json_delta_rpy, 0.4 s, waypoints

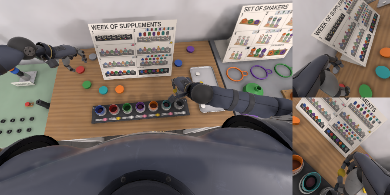R 356 -186 81, 0 0 -100, 98 17 0, 10, tips 17 29 106, 18 64 108, 7 44 66, -10 42 58, -21 40 53. L 520 300 152, 0 0 -100, -77 64 0, 58, tips 15 -10 124, 24 -83 126, 6 -83 125, -10 -40 66, -21 -39 60. Base. Head -6 69. Camera 106 -6 675, 36 -4 -93, -10 -100 0

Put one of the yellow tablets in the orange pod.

{"right": {"position": {"x": -37.0, "y": 86.3, "z": -6.7}, "rotation": {"roll": -0.2, "pitch": 0.3, "yaw": 0.1}, "grip": 0.08, "thumb": {"thumb_x": 0.0, "thumb_y": 0.0, "thumb_z": -1.0}, "index": {"index_x": -0.3, "index_y": -3.9, "index_z": -1.0}, "middle": {"middle_x": 0.0, "middle_y": 0.0, "middle_z": 1.0}, "ring": {"ring_x": 0.6, "ring_y": 0.5, "ring_z": 0.5}, "little": {"little_x": 0.6, "little_y": 0.0, "little_z": 0.0}}, "left": {"position": {"x": -0.3, "y": 0.0, "z": 0.1}, "rotation": {"roll": 0.1, "pitch": -0.1, "yaw": -0.6}, "thumb": {"thumb_x": 0.2, "thumb_y": 0.5, "thumb_z": 0.0}, "index": {"index_x": 0.0, "index_y": -0.2, "index_z": 0.0}, "middle": {"middle_x": 0.0, "middle_y": -0.1, "middle_z": 0.0}, "ring": {"ring_x": -0.1, "ring_y": -0.8, "ring_z": -0.3}, "little": {"little_x": 0.6, "little_y": -0.1, "little_z": -0.7}}, "head": {"pan": 0.0, "tilt": -0.1}}
